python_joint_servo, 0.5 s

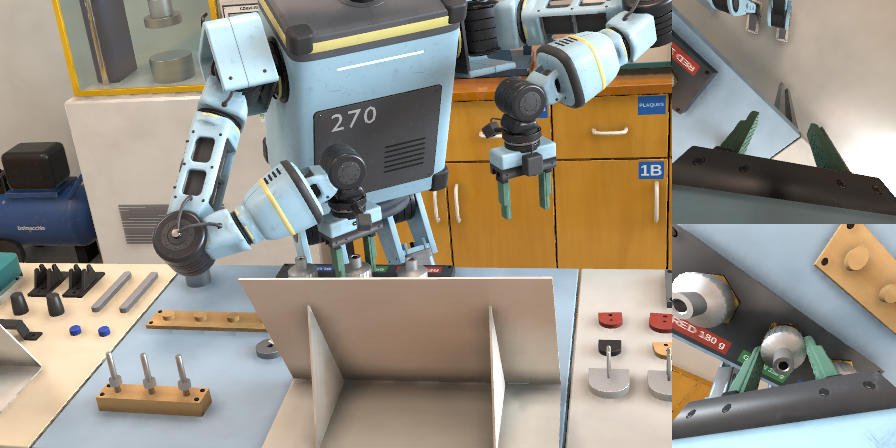R joints 57 36 -68 139 -129 110 74, 262 -133 41, -1 0 -100, 23 -97 0, 55. L joints 120 48 -114 138 -100 74 -90, 323 190 111, 0 0 -100, -1 100 0, 68. Torso joints 450. Base. Camera 1818 -601 862, -88 25 -41, 32 94 -12
right.servo_j([0.995, 0.629, -1.189, 2.427, -2.259, 1.928, 1.289])
right.gripper.move(0.055)
left.servo_j([2.088, 0.844, -1.993, 2.401, -1.743, 1.291, -1.574])
left.gripper.move(0.068)
torso.move(0.450)
base.move(0.000, 0.000, 0.000)

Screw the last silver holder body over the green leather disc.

right.servo_j([0.907, 0.592, -1.109, 2.422, -2.323, 1.993, 2.116])
right.gripper.move(0.065)
left.servo_j([2.089, 0.844, -1.992, 2.400, -1.741, 1.291, -1.574])
